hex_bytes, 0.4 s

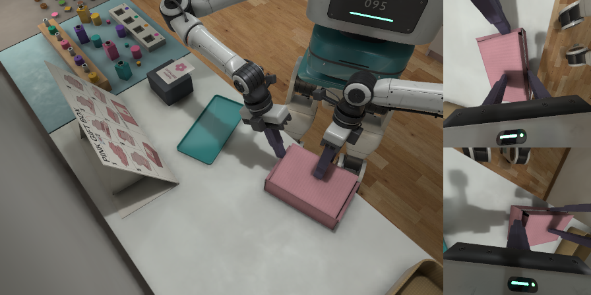R 128 834 526, 35 90 -26, 73 -44 -52, 0. L 239 820 467, -14 97 -19, 57 24 79, 58. Base. Camera 910, -4 84 55, 100 5 0

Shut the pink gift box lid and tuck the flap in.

800800800800800800FF77FF84A88059D80B8078CF800800800
